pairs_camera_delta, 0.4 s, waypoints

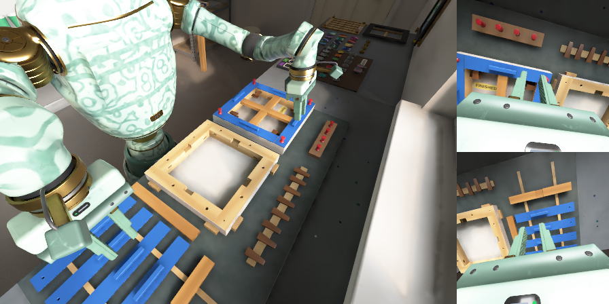R -167 136 313, 16 74 66, -57 61 -55, 26. L 227 -123 652, 17 73 66, -57 62 -54, 26. Base. Camera 562, 1 -65 -76

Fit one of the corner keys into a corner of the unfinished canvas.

R: position x=+0 y=+0 z=+0 | L: position x=-13 y=+142 z=-18 rotation rx=-0.8 ry=+1.0 rz=-0.7 | base forward=+0 left=+0 turn_left=+0.0
